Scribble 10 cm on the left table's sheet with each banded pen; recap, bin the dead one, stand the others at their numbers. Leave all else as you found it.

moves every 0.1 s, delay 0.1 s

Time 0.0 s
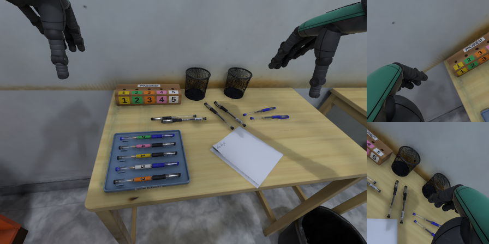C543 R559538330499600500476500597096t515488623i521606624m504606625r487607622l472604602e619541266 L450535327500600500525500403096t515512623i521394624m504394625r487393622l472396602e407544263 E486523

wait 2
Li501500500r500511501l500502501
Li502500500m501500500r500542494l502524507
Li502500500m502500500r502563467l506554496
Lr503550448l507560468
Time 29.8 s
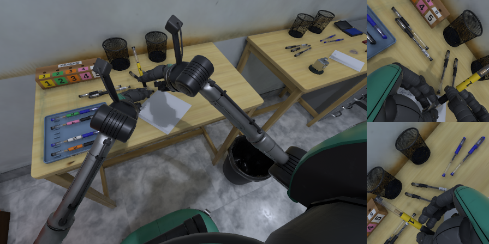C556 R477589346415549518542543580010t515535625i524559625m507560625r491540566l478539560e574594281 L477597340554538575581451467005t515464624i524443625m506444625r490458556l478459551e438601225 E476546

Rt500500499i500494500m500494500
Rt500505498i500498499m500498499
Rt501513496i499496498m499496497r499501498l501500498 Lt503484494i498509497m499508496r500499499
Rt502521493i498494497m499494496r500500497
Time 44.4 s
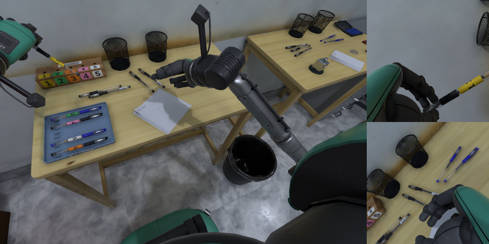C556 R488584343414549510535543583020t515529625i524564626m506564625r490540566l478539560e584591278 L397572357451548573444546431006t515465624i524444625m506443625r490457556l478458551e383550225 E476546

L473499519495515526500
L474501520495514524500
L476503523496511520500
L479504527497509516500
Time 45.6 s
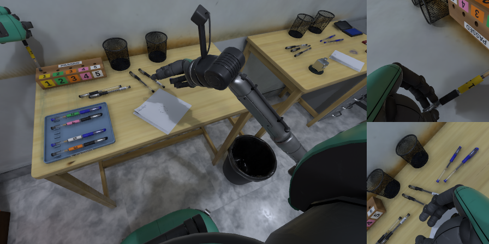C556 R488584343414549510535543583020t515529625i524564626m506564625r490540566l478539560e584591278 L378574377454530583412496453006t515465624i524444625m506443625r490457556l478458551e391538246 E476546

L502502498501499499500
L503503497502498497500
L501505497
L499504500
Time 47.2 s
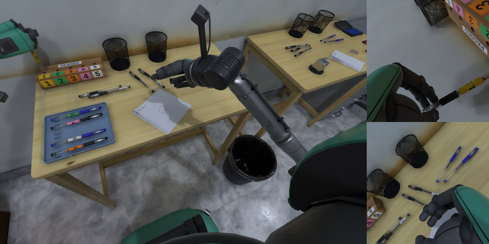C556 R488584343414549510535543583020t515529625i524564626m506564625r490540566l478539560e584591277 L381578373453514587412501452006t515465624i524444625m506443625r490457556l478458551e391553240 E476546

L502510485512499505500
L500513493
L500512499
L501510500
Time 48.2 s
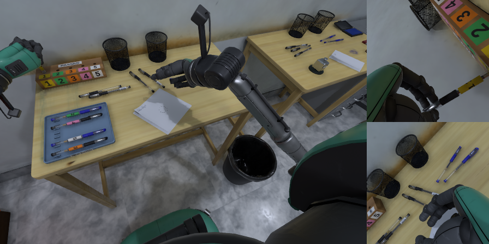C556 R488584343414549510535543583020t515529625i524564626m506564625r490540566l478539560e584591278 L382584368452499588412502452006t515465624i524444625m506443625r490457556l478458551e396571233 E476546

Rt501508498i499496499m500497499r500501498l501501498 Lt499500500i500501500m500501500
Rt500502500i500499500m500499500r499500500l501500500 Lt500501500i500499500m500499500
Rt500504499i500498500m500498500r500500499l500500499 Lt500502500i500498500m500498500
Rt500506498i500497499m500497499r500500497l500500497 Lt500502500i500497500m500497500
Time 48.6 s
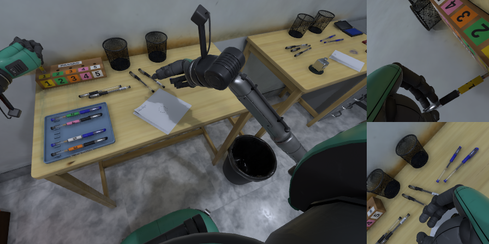C556 R488584343414549510535543583013t516534623i523562625m506562625r490540565l479539559e584591278 L382584368452499588412502452008t515466625i524443625m506443625r490457556l478458551e396571233 E476546

Rt500498500i500501500m500500501r500500501l500500501 Lt500503500i500497500m500497500
Rt500495502i500502501 Lt500506500i500493500m500493500r500501504l500501503
Rr500500502l500500502
Rt500498501r500500501 Lr500502507l501502506
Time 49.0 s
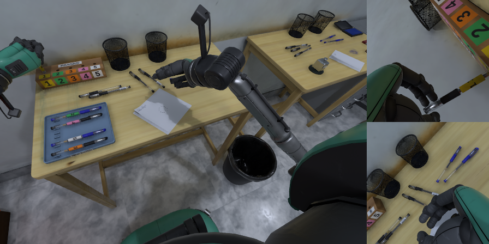C556 R488584343414549510535543583013t515534624i523562625m506562625r490540565l479539559e584591278 L382584368452499588412502452016t515470625i524439625m506438625r490458557l478459551e396571233 E476546

Li500498500l500501504
Lr500500503l500500503
Lr500500502l500500502
L502498494r500500502l501501502
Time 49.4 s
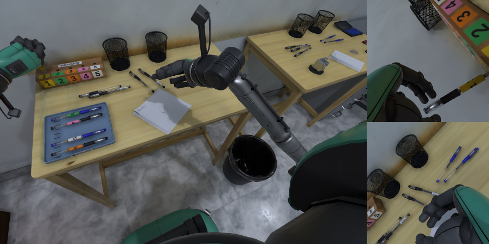C556 R488584343414549510535543583016t515531625i524563626m506562626r490540566l478539559e584591278 L382584368452499588412502452024t515473625i524434625m506434625r490459563l478460557e396571233 E476546

L506494485500499499500l501500501
L509490475500497492500r500500502l501500501
L511485469501494481500
L508484470501491474500
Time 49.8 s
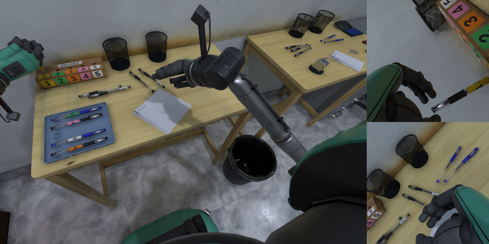C556 R488584343414549510535543583016t515531625i524563626m506562626r490540566l478539559e584591277 L384582363450501587414506450024t515473625i524434625m506434625r490459565l479461559e394572226 E476546

L502487475502490471500
L496490479502490469500
L494492481502489469500
R495500499501498498500 L493491482502489469500
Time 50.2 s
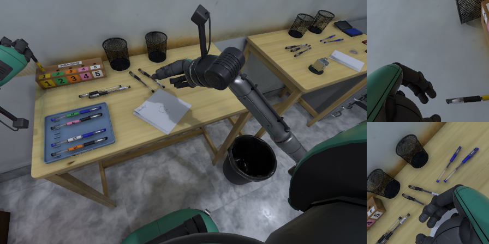C556 R488584343414549510535543583016t515531625i524563626m506562626r490540566l478539559e584591278 L386577352444521580430540440024t515473625i524434625m506434625r490459566l479461559e396579215 E476546

R486501497503494493500 L493492482502489469500
R475502495505489488500 L493492482502489469500
R465504494507484483500 L492493482501489469500
R460505493508482481500 L492493483501489469500
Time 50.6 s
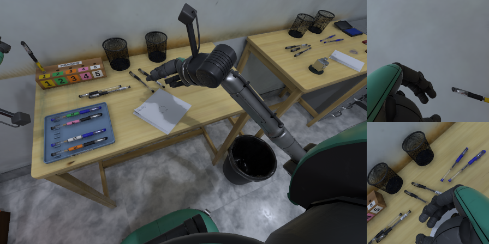C556 R483585342418557505531537588016t515531625i524563626m506562626r490540566l478539559e581590283 L383575344447544572464566434024t515473625i524434625m506434625r490459566l479461559e403587210 E476546

R458504492509481480500 L492493483502489470500
R458504491509481480500 L492494483503489470500
R458504491509481480500 L493495483503488470500
R458505491508482480500 L493497484503488470500
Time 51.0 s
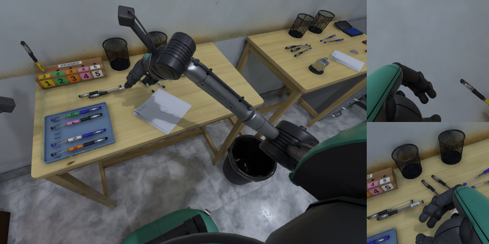C556 R467588338437577493513519597016t515531625i524563626m506562626r490540566l478539559e566586296 L380573336460563567506575434024t515473625i524434625m506434625r490459566l479461559e411593210 E476546

R458505490508482481500 L493498486504487470500
R459506490509482481500e458481518 L493500487504486471500
R459508490509482482500e459480514 L494501487505486471500e527509515
R460512489508483482500e459482509 L495502487505485472500e514504509
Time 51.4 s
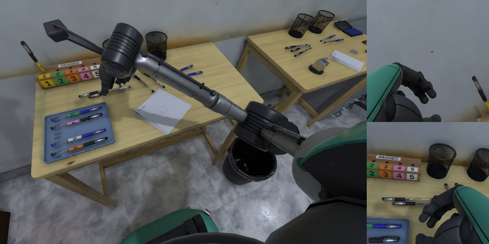C556 R451591334464593490490507599016t515531625i524563626m506562626r490540566l478539559e548579304 L378573330478572566549566443024t515473625i524434625m506434625r490459566l479461559e423598215 E476546

R461517488507484484500 L495503488505485472500e503501503
R462525487507486485500 L494504488505485472500e499499502
R463534485506487487500 L494504488505485472500e500499503
R471536487504490490500 L496504489505485472500e498499503
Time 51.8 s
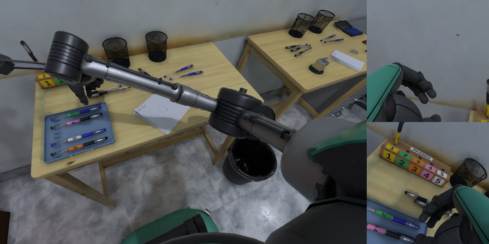C556 R436598330490599495468501595016t515531625i524563626m506562626r490540566l478539559e531572306 L376574324494572569582543462024t515473625i524434625m506434625r490459566l479461559e427599217 E476546

R483532492502494495500 L496505489505485472500e495498502
R493521496501498499500 L496504490505487476500e495498501
R499510498 L497502492503490482500e500499504
L499501495502494488500e503500505
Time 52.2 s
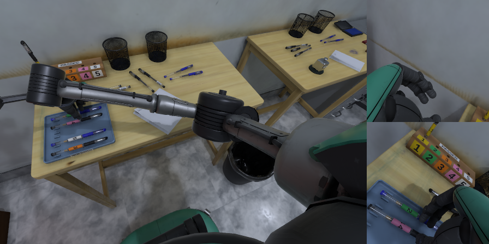C556 R428610326501600499459501591016t515531625i524563626m506562626r490540566l478539559e523572303 L375576320506566575598510484024t515473625i524434625m506434625r490459566l479461559e426599217 E476546

hold
R500500500500500500500 L499500499500499499500
L499500500
L500500500
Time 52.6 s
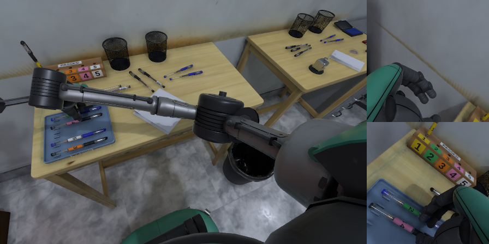C556 R428611326500600499459501591016t515531625i524563626m506562626r490540566l478539559e523573302 L375576319509563577599499489024t515473625i524434625m506434625r490459566l479461559e427599219 E476546

R501501500
R504504500500499500500
R505508500
R503510500
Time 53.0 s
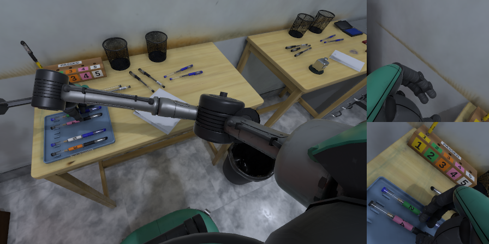C556 R429612326500600499458501591016t515531625i524563626m506562626r490540566l478539559e524573302 L375577319508564577599500490024t515473625i524434625m506434625r490459566l479461559e427599219 E476546

R501511500
R500513500
R500510500
R500505500
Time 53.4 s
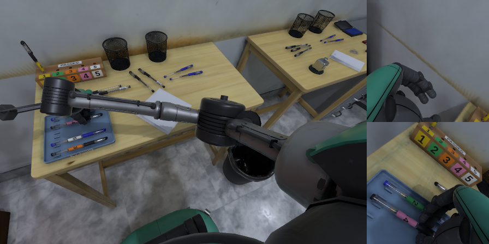C556 R429617326500600499458501591016t515531625i524563626m506562625r490540566l478539559e525575302 L375577319508564577599500490024t515473625i524434625m506434625r490459566l479461559e427599219 E476546

hold
Rm501501500
hold
Rt500506500i500494500m500495500
hold
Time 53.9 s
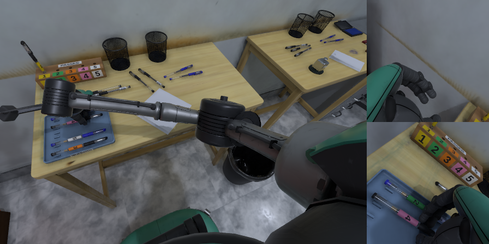C556 R429617326500600499458501591016t515532625i523562626m507562625r490540566l478539559e525575302 L375577319508564577599500490024t515473625i524434625m506434625r490459566l479461559e427599219 E476546

Ri500493500m500495500
Rt500507500i500493500m500495500
Rt500502499i500498499m500495500
Rt500505499i500498499m500499500
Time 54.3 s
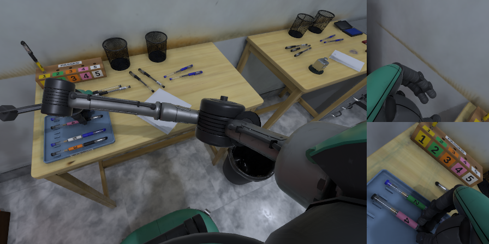C556 R429617326500600499458501591007t515534626i524556627m506556626r490540566l478539559e525575302 L375577319508564577599500490024t515473625i524434625m506434625r490459566l479461559e427599219 E476546

Rt501508497i499495498m500499498r500500499l501500499
Rm500500499r500500498l501500498
R501501500m500499499r500500497
R501497501l500501498
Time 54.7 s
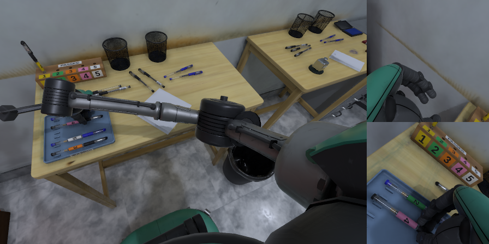C556 R429617326500600499458501591006t515534625i524556626m506556625r490540565l479539558e525575302 L375577319508564577599500490024t515473625i524434625m506434625r490459566l479461559e427599219 E476546

R501489501500501501500
R501478501499504505500m500498499r500501498
R507471502497508509500 L506500500500501499500e499500497
R516472504495512514500 L517503501501502497500e496500492
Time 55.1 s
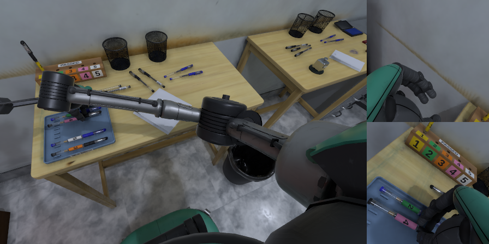C556 R429611326496600498462500592006t515535625i524555626m507556625r490540562l479540556e526575302 L375577319508564577599499489024t515473625i524434625m506434625r490459566l479461559e427599219 E476546

R524477507495515517500 L530506503501504494500e501502489
R530485509494516517500 L542509505502506491500e509505491
R532489510494516517500 L549509506503508490500e506504488
R532492510494515518500 L552511506503508489500e508505488
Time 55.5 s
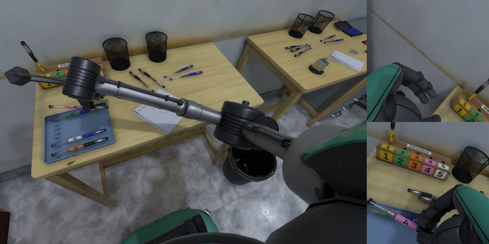C556 R438603329472596494482501598006t515535625i524555626m507556625r490541562l479540556e537579303 L389579321519560577598490483024t515473625i524434625m506434625r490459566l479461559e428600216 E476546

R532492510494515518500 L552510506503508489500e506503488
R532493510494516517500e538511489 L552511506503508489500e505503489
R532493509494516517500e536510487 L551511506503508489500e507503490
R531493509494515518500e535510484 L551511506503508489500e507503491
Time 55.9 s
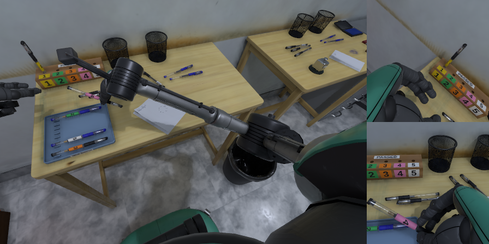C556 R450599334447585496504507600006t515535625i524555626m507556625r490541562l479540556e553585299 L411584323536553577593477472024t515473625i524434625m506434625r490459566l479461559e430602210 E476546

R532493509494515518500e534509481 L552510506503508489500e506502492
R532494509495516517500e532508480 L552512506502508489500e508502493
R531494508495516517500e530507479 L552511506503508489500e503501494
R531494508494516518500e528506478 L552512506503508489500e506502495
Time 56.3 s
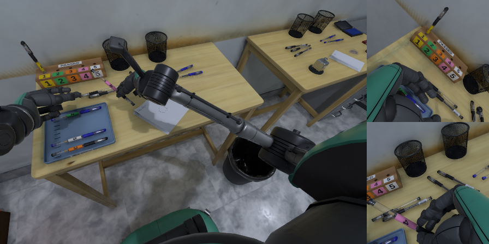C556 R463596338427568504523518596006t515535625i524555626m507556625r490541562l479540556e568589292 L433588326552543574585464461024t515473625i524434625m506434625r490459566l479461559e434603207 E476546

R531494508494515518500 L551512506503508489500e504501497
R530493508494515518500 L551511507503508489500e503501499
R527494507495514516500 L549510508503507490500e504501502
R522496506496512513500 L546510509502506492500e501500507
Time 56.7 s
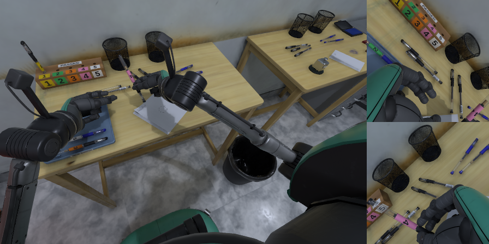C556 R475592342414549517537534586006t515535625i524555626m507556625r490541562l479540556e579591282 L455593329566530569573454450024t515473625i524434625m506434625r490459566l479461559e435603206 E476546

R514497504498508508500 L540509513501505494500e497498513
R506499502499504504500 L533509516501503497500e493497518
L526508518e492496521
L521507517500500499500e492496522
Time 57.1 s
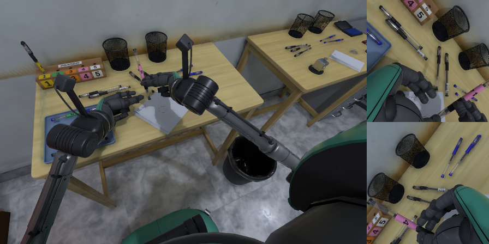C556 R480591344412540525541541581006t515535625i524555626m507556625r490541562l479540556e583592277 L472596335572524566567450445024t515473625i524434625m506434625r490459566l479461559e435603211 E476546

L514504513e495496517
L506502506
R500499499
hold
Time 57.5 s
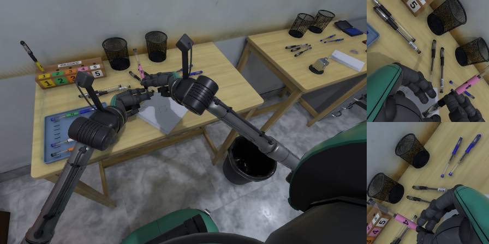C556 R480591343412540525541541581006t515535625i524555626m507556625r490541562l479540556e583592276 L476598339572523566567449445024t515473625i524434625m506434625r490459566l479461559e433601217 E476546

L500500500
hold
hold
L501500498500498498500t500494500i500505500m500505500e500500498
L502500498501497496500e501501497
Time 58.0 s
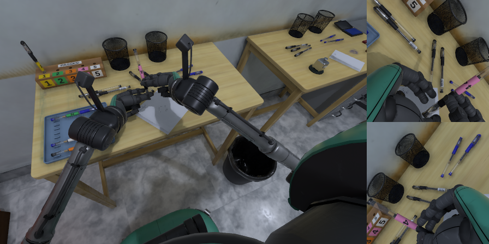C556 R480591343412540525541541581006t515535625i524555626m507556625r490541562l479540556e583592276 L476598339572523566567449445024t515473625i524434625m506434625r490459566l479461559e433601217 E476546

L502501498t500495500i500505500m500505500
L501500499500499499500t500495500i500505500m500505500
Lt500495500i500505500m500505500
Lt500495500i499506500m500505500
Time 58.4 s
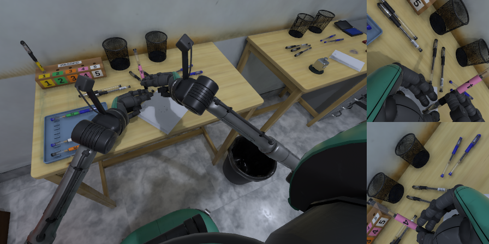C556 R480591343412540525541541581006t515535625i524555626m507556625r490541562l479540556e583592276 L477598339571520568566447447011t515467625i524440626m506440625r490459566l479461559e434602216 E476546

Lt500500499i499506500m500501500
Lt500492497i499503498m500503498r500500499
Lt501485495i499505497m499506497r500500497l500500498
Lt502479493i498507496m499508496
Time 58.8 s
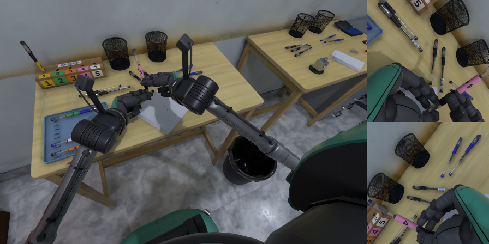C556 R480591343412540525541541581006t514535625i524555626m507556625r490541562l479540556e583592276 L477598339570520568566447447007t515466625i524444626m506443625r490459566l479461559e434602216 E476546

Li498508497r500500497l501500497
Lt502482493i498509497m500509496r500500497
Rt502505499i499497499l500500499 Lr500500497l501499498
R500499500500499499500t501502500i500499500m500499500l500500499 Lr500500497l500500498
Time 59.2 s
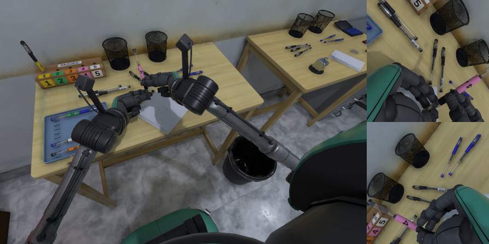C556 R480591343412540525541541581006t515535625i524555626m507556625r490541562l479540556e583592276 L477598339570520568566447447005t515463624i523443625m506443625r490460562l479461556e434602216 E476546

R499498500500499498500t500499500i500501500m500501500l500500501
R498497501501498497500t500499500i500501500m500502500l500500501 Lr500499497l500500498
R497495501502497496500t500498500i500502500m500502500
R498496501501497496500t500497500i500503500m500503500 L500500500
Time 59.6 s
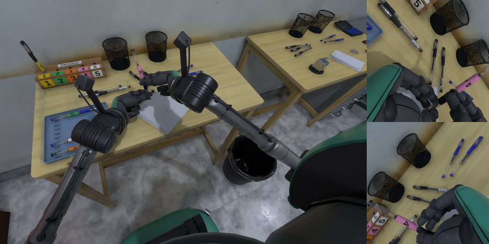C556 R479591344413543523541539583009t514533625i524556626m507558625r490541562l478540557e583592278 L477598339570520568566447447005t515463624i523443625m507443625r490459559l479460553e434602216 E476546

Rt500495500i500507500m500505500r500500501 Lt502483494r500499498l500499498
R500500500500500500500t500496499i500508499m500506500r500500502l500500501
R500500500l501499502
Rr500500502l501499502 Lr499499499l500499499
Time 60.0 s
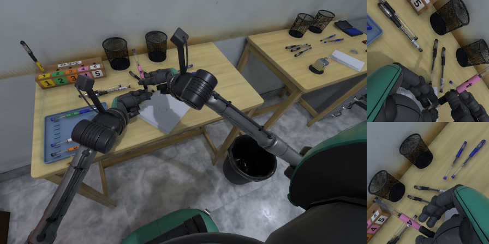C556 R479590344413545522540537584020t514529625i524564626m507563625r490541563l478540557e582591280 L477598339570520568566447447005t515463624i523443625m507443625r490458557l478459551e434602216 E476546

Rt501500500i500501500r500500502
Rr500500502l500500501
Rt500505500i499495500m500495500
R499500500500499499500t500505500
R498500501t500505500i500495500m500494500
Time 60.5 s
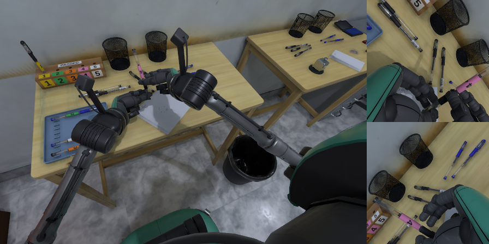C556 R479590344413545522540537584017t515531624i524563625m507562626r490541565l479539559e582591280 L477598339570520568566447447005t515463624i523443625m507443625r490457556l478458551e434602216 E476546

Rt500504500i500495500m500494500
Rt500504500i500495500m500494500
Rt500502500i500494500m499499500
Rt500499500i500494500
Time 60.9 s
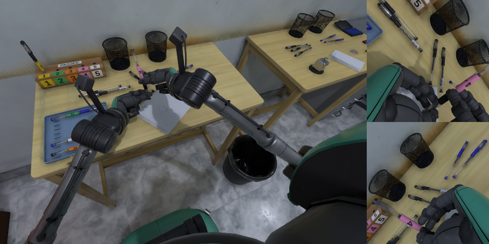C556 R478590344414546521540537584008t515534625i524557626m507557626r490541566l479539559e582591280 L477598339570520568566447447005t515463624i523443625m507443625r490457556l478458551e434602216 E476546

Rt500503499i500498499m499497498
Rt501511497i499497498m500493497r500500499l500500499
Rt502518494i498495497m500491496r500500497l500500497
Rt502521493i498492497m499490496l501500497
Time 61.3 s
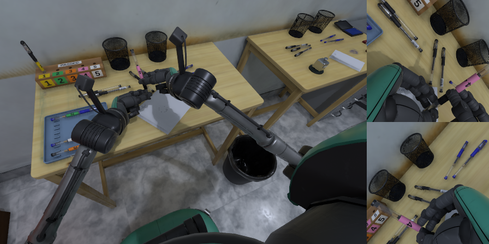C556 R478590344414546521540537584006t515535625i524555625m506556625r490541565l478539559e582591280 L477598339570520568566447447005t515463624i523443625m507443625r490457556l478458551e434602216 E476546

Rr500500497
Rr500500497l501501498
Rt502518493i498491496m500489495l501501498
Rr500500497l500500498
R500499500l500500498 L501500500
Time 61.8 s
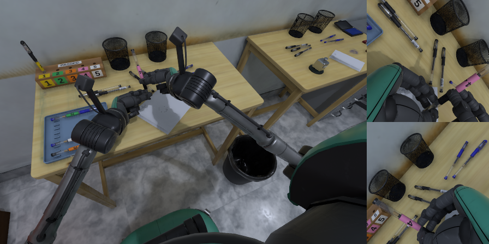C556 R478590344414546521540537584004t515536624i524555625m506556626r490541561l479540555e582591280 L477598339570520568566447447005t515463624i523443625m507443625r490457556l478458551e434602216 E476546

R499498500r500501497l500500498 L501501499
R499497501 L502502498
R499496502r499501498l500501498 L502504498
R498494503 L502505497
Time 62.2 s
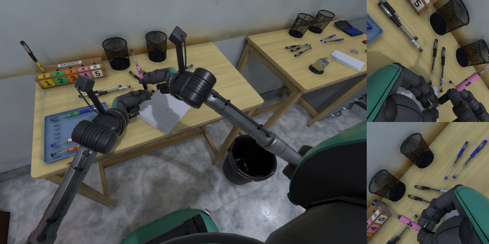C556 R478590344414546521540537584004t515536624i523555625m506556626r491541558l479540553e582591280 L477598339570520568566447447005t516463624i523443625m507444625r490457556l478458551e434602216 E476546

R497490505 L503508496
R496490506r500501499l500501499 L502506496
R496489506 L502506496
R497491505t500495503i501503502m500501502r500498510l501498509 L502505497
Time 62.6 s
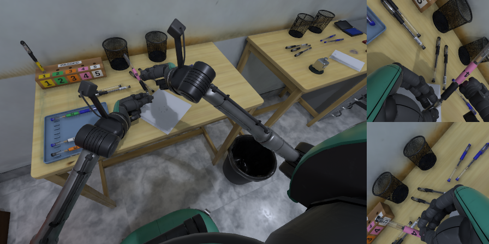C556 R477587346414546521540537584000t515543622i523551624m506550623r490542556l478541551e579591283 L478601337570520568566447447005t515463624i523443625m507444625r490457556l478458551e435602214 E476546

Rt500498503i501500502r500498510
R500498501t500500502i501498501
Rt500502499i500498499m500498499l500500502
Rt500509497i499496498m500495498r500500499l500500499
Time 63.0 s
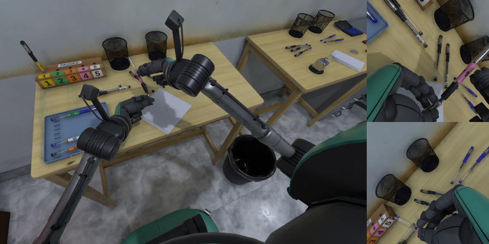C556 R476585347414546521540537584000t515541625i524552626m506551625r490540566l479539560e578590284 L479602337570520568566447447005t515463624i523443625m507444625r490457556l478458551e435602213 E476546

Rt500505497i499499499m500498498
R501500499t500495500i501506501m500507500r500500499
R504503497498499497500t499486501i500513501m500515501r500500501l500500501
R507507495495497492500t499485501i501513500m500515501l500500501
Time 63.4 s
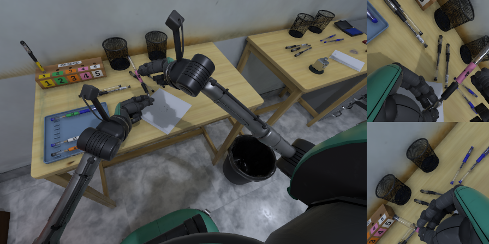C556 R477585347414546521540537584000t516540624i524555625m506554625r490540565l479539559e578590284 L479602337570520568566447447005t515463624i523443625m507444625r490457556l478458551e435602213 E476546

R508510493493495489500i499510500
R508512492492495487500
R503511494494496490500
R497509497497498495500
